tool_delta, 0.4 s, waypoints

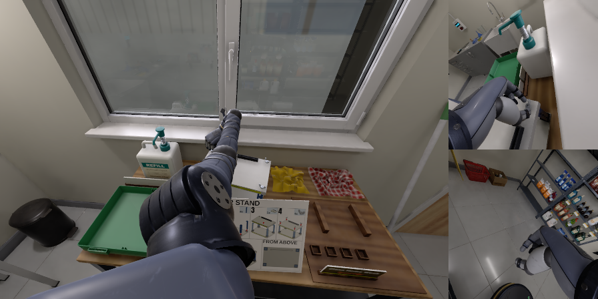R 544 490 -20, 0 100 -1, 43 -1 -90, 7, tips 15 31 125, 16 62 125, 6 44 75, -9 41 66, -21 39 59. L -65 576 724, -5 99 12, 93 1 37, 6, tips 15 -32 124, 15 -62 125, 6 -43 74, -10 -40 66, -22 -39 59. Base. Head 72 39. Camera 797, 0 63 78, 100 0 0

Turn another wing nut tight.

R500500500500500500501t500500500i500500500m500500500r500500499l500500500 L500500503497501523499t499500500i500499500m500500500r500500500l500500499 B500500500 E499500
